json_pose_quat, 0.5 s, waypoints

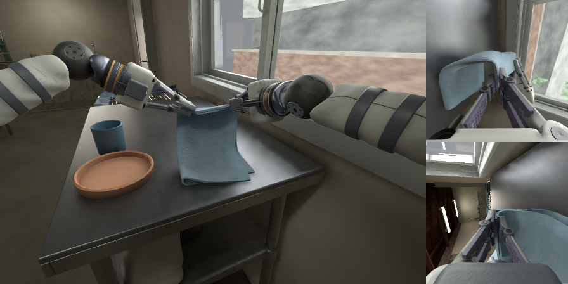R 653 155 148, 70 65 -29, -21 -20 -96, 6. L 563 261 152, 57 -68 -47, 31 -36 88, 5. Head 21 25. Camera 142 33 286, 85 32 -43, 35 -94 0
{"right": {"position": [0.653, 0.155, 0.148], "rotation": [0.546, -0.737, 0.321, -0.239], "gripper": 0.006}, "left": {"position": [0.563, 0.261, 0.152], "rotation": [0.484, 0.805, 0.295, 0.174], "gripper": 0.005}, "head": [0.360, 0.441]}

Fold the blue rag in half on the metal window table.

{"right": {"position": [0.662, 0.162, 0.130], "rotation": [0.536, -0.744, 0.324, -0.234], "gripper": 0.000}, "left": {"position": [0.571, 0.269, 0.134], "rotation": [0.469, 0.814, 0.297, 0.171], "gripper": 0.000}}
